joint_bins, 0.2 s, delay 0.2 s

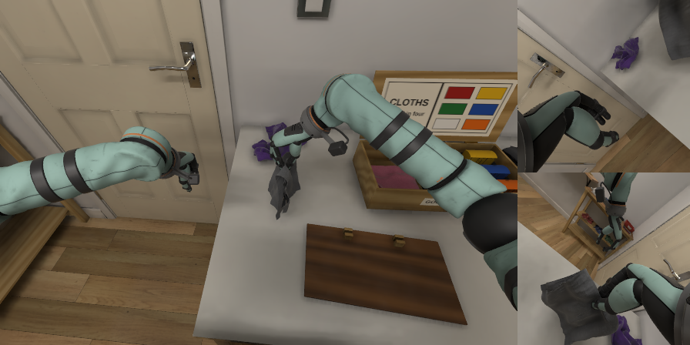R joints 73 31 -42 80 108 -89 -2, 553 -9 171, 0 0 -100, 17 99 1, 0, tips 13 30 105, 19 40 105, 7 41 105. L joints 61 65 -55 116 71 -87 91, 527 212 122, -1 0 -100, -100 2 1, 23, tips 13 -22 105, 18 -57 106, 4 -57 106. Torso joints 221. Base. Head 5 38. Camera 159 8 564, 68 7 -73, 9 -100 -1

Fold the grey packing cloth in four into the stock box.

126 139 127 145 118 132 157 0 128 128 128 128 128 128 128 128 128 128 128 128 128 128 128 128 71 128 128 128 128 128 128 128 128 128 128 128 128 128 128 128
